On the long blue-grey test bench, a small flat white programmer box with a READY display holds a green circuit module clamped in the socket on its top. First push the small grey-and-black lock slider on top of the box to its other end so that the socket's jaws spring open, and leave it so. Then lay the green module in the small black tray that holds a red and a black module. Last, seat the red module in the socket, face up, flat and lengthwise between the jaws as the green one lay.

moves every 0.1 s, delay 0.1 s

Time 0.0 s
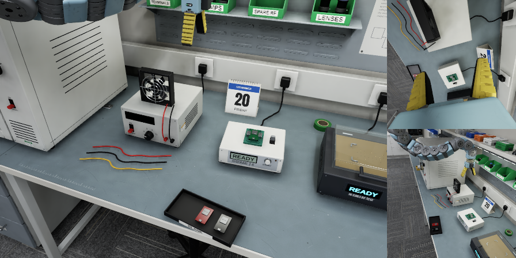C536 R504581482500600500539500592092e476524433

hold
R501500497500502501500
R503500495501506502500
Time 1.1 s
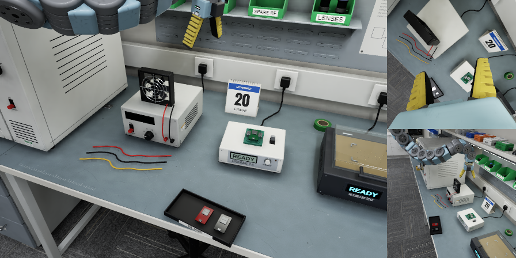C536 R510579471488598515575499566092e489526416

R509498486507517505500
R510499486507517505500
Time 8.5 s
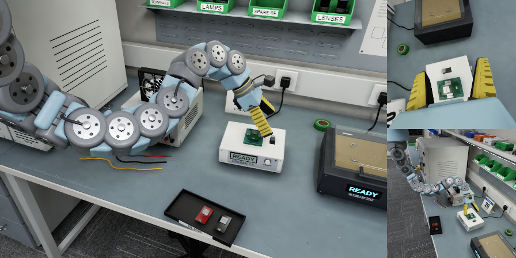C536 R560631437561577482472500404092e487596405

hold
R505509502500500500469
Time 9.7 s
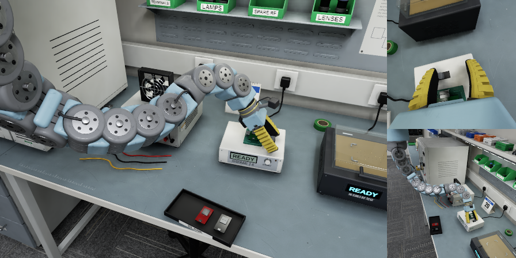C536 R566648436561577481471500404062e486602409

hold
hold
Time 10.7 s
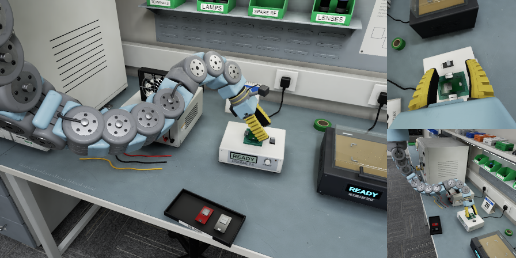C536 R558641442561577481471500404062e484599409

R489501511
R495501505
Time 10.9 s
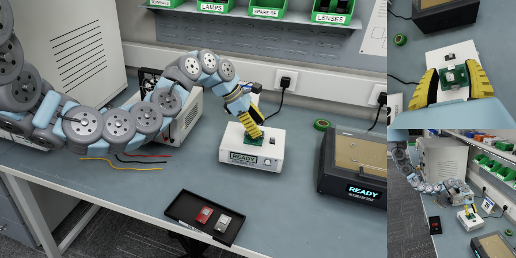C536 R554641446561577481471500404062e482600411

hold
hold
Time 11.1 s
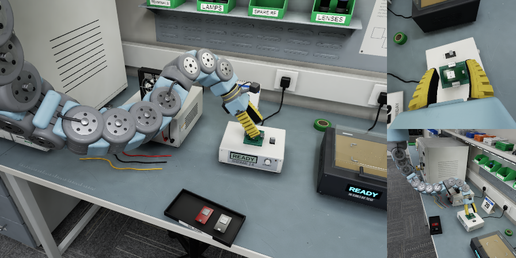C536 R553641446561577481470500404062e482600412

R500508500
R500515500
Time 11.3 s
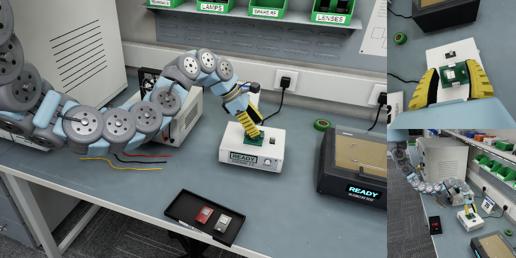C536 R554641446561577481470500404062e482600413

R499514500
R499510500
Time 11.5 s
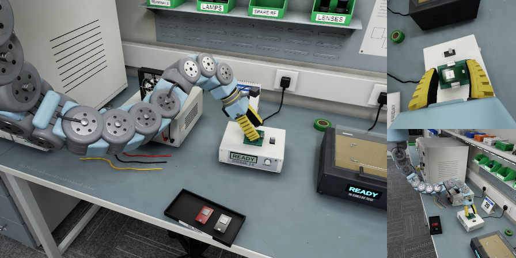C536 R554644446561577481470500404062e481602413

R500506500
R500502500
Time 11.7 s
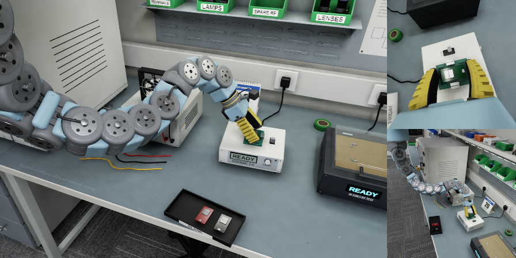C536 R553647446561577481470500404062e481603413

hold
R500500500500500500482
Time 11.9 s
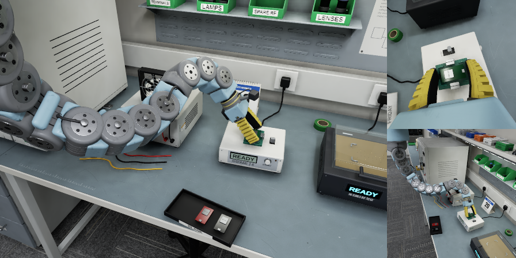C536 R553647446561577481470500404062e481603413

hold
hold
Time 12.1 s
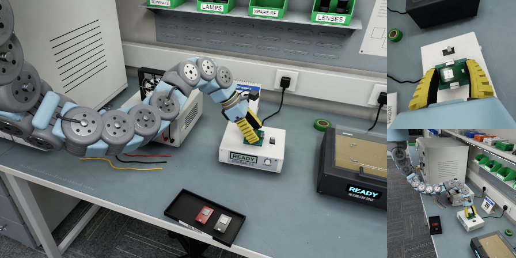C536 R553647446561577481470500404059e481603413

hold
hold
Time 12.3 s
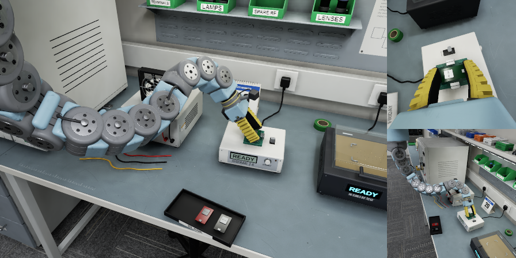C536 R554647446561577481471500404051e481603413

hold
R500501500500500500493
R500501500500500500504
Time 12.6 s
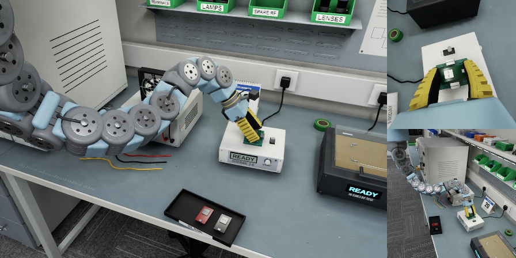C536 R554647446561577481471500404051e481603413

hold
hold
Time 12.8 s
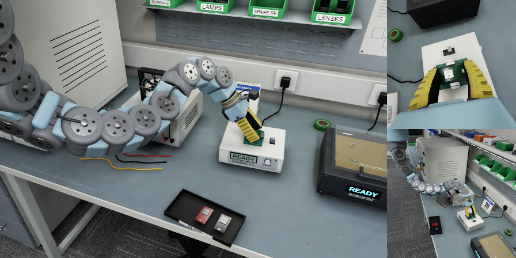C536 R554647446561577481471500404051e481603413

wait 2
R500501500500500500513
hold
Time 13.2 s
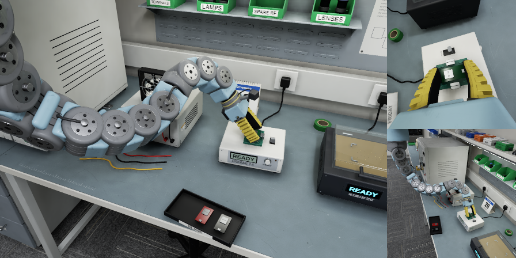C536 R554647446561577481471500404051e481603413

hold
hold
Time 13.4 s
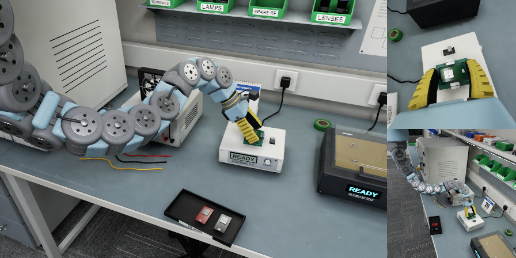C536 R554647446561577481471500404063e481603413

R500494500
R501485499
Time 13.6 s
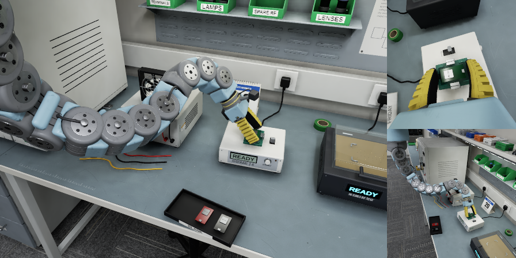C536 R553647446561577481471500404063e481603413

R511483492
R526489481
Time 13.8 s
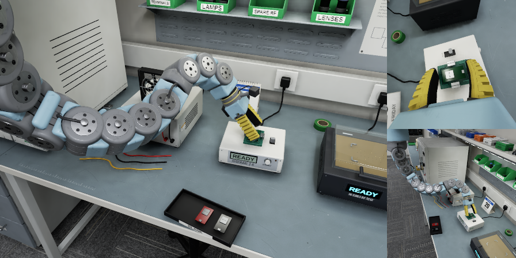C536 R554643446561577481471500404063e481602412

R531498476
R524508480
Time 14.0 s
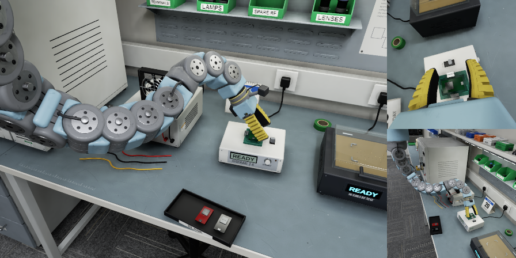C536 R559641443561577481471500404063e484599411

R513514487
R504516493
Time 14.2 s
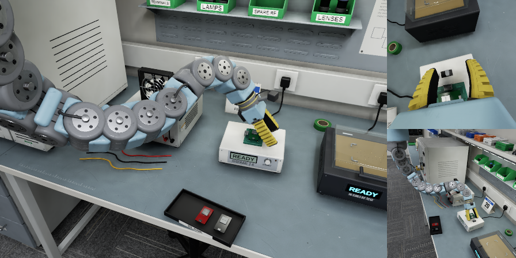C536 R565643438560577481470499405063e486599409

R499512495
R497506494
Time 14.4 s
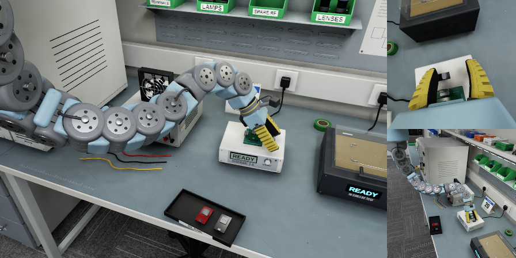C536 R566647436561577481470500405063e486601408

R498502493
hold
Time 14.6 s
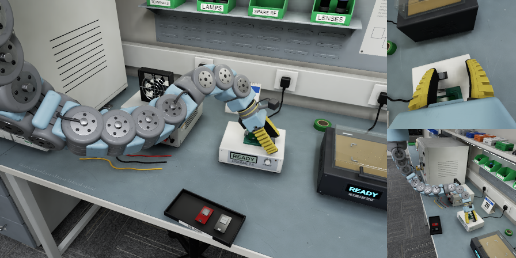C536 R565648435561577481471500404063e486602406

hold
R500500500
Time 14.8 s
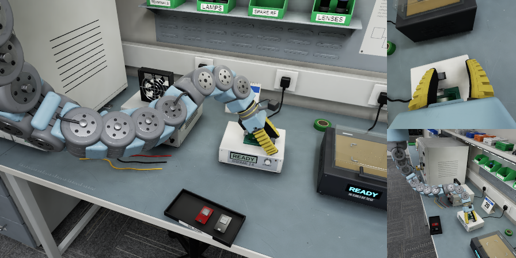C536 R565648434561577481471500404063e486602405

hold
R500496501
R501488502
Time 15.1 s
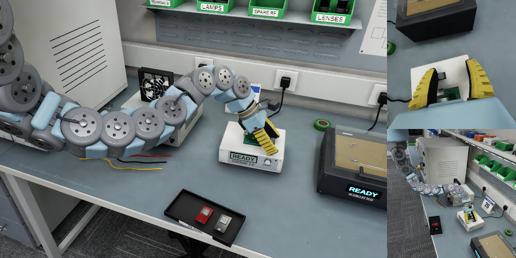C536 R565648434561577481471500404063e486602405

R497483508
R488483516
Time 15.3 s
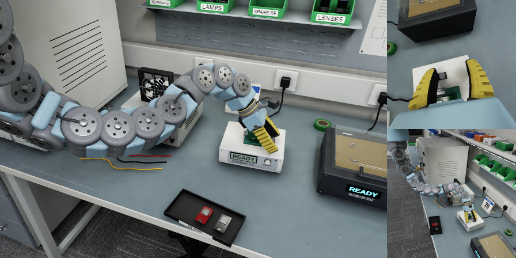C536 R565646434561577481471500404063e486601405

R480488522
R477496523500500501500
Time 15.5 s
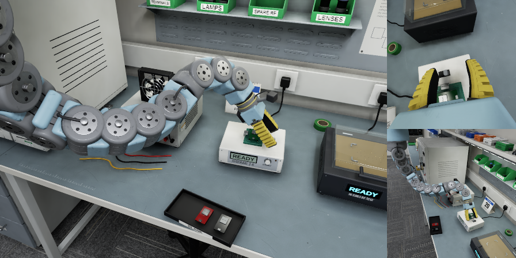C536 R563642437561577481471500404063e486599407

R480501519500500501500
R486502514
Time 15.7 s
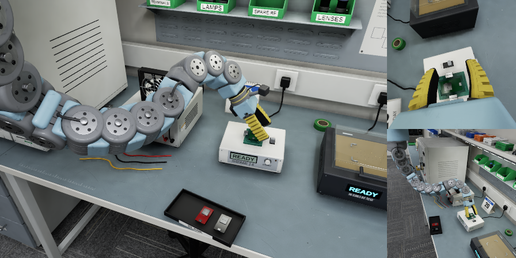C536 R558640442561577481471500404063e484599410

R492501508
R497500503
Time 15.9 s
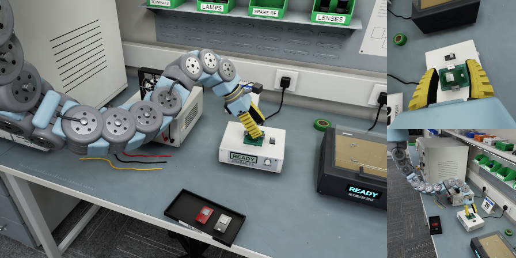C536 R554641446561577482471500404063e482599412

hold
hold
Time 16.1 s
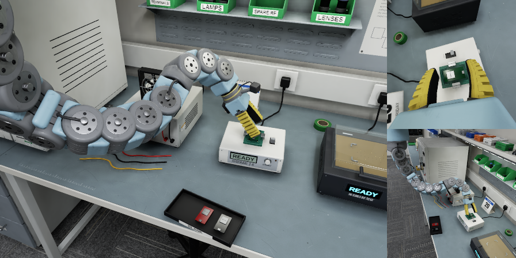C536 R554641446561577481471500404063e482599412

R500508500
R500515500
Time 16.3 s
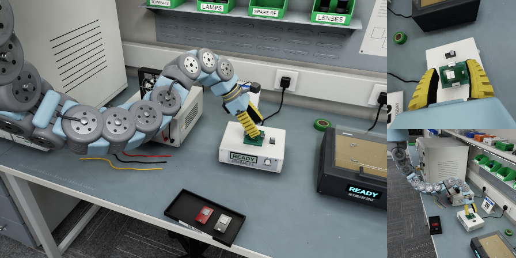C536 R554641446561577482471500404063e482599412

R499514500
R500510500
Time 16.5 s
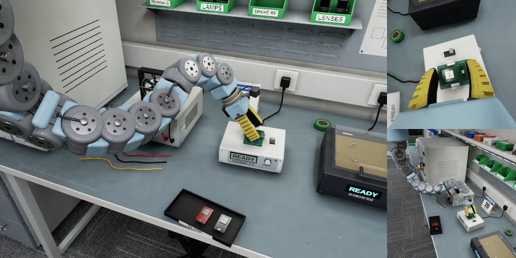C536 R554645446560577481471500404063e481601413

hold
R500501500
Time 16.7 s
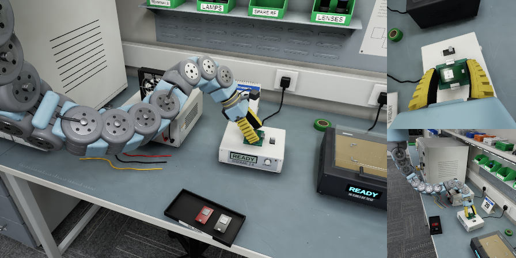C536 R554647446560577481471500404063e481602413

R500500501500500500482
R500500500
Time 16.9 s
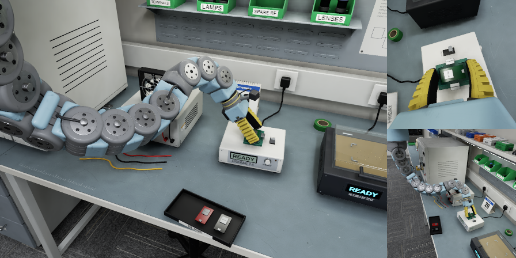C536 R554647446561577481471500404063e481603413

hold
hold
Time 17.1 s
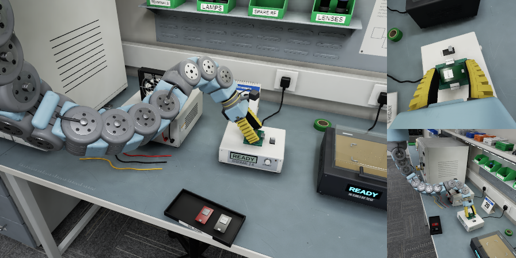C536 R554647446561577481471500404055e481603413

hold
hold
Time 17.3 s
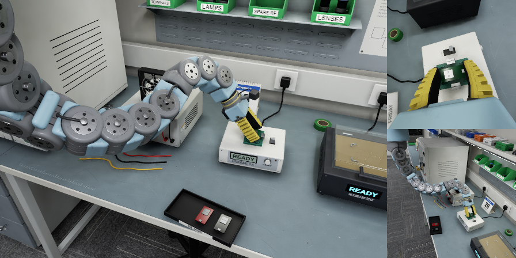C536 R554647447561577481471500404051e481603413

R500501499500500500493
hold
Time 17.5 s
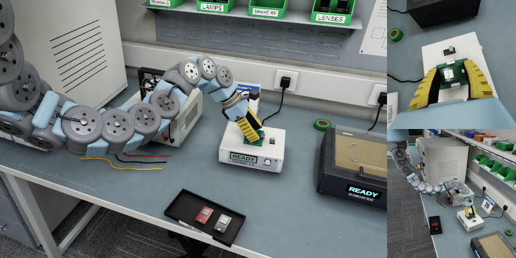C536 R554647447561577481471500404051e481603413

hold
hold
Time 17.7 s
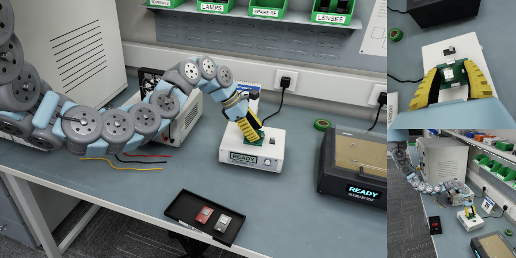C536 R554647447561577481471500404051e481603413

hold
R500493499
R500485497
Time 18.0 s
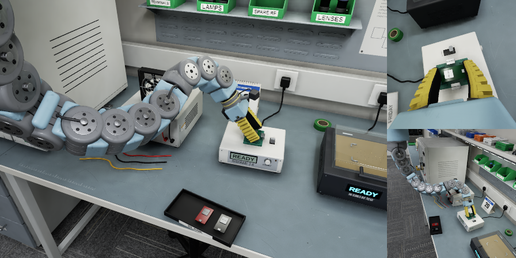C536 R554647447561577481471500404051e481603413

R498480487500498500500
R494479474500495500500
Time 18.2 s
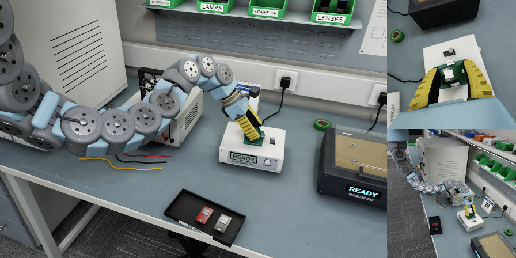C536 R553643446561577482471500404051e482601412

R491488463500494501500
R490497461500493501500
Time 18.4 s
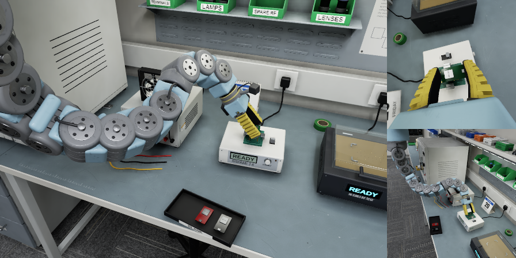C536 R552638441562577484474500403051e483599403

R489502459500493501500
R489503459500493501500
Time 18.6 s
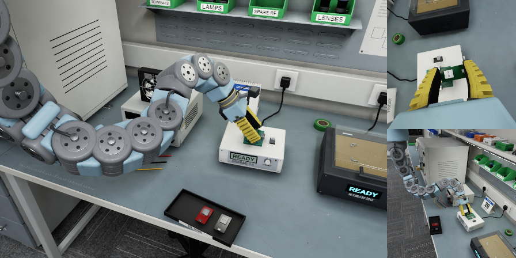C536 R550637432563576487480500402051e484598390

R490504460500493502500
R489508459500492502500
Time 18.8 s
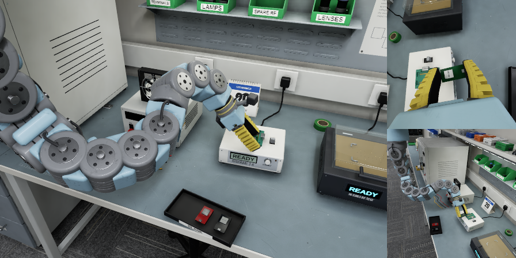C536 R547638423564576491485500401051e483598378

R489511458500492501500
R488514458500492500500
